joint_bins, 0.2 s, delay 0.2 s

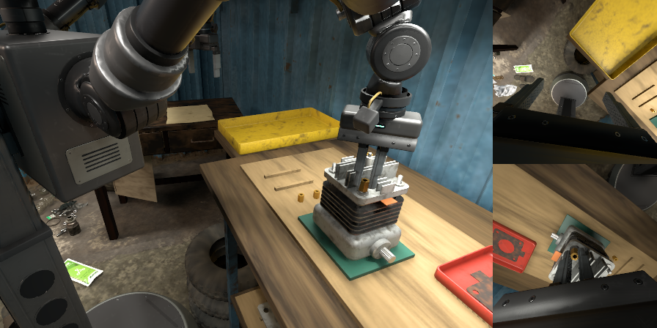R joints 10 130 -27 117 -59 29 -81, 286 -597 1035, 0 0 -100, -23 97 0, 13. L joints 127 0 -114 76 -77 42 163, 551 48 1102, 0 0 -100, 0 -100 0, 110. Torso joints 683. Camera -173 -690 1297, 70 53 -48, 61 -79 0

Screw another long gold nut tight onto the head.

131 124 131 128 120 127 209 0 128 128 128 128 128 128 128 255 128
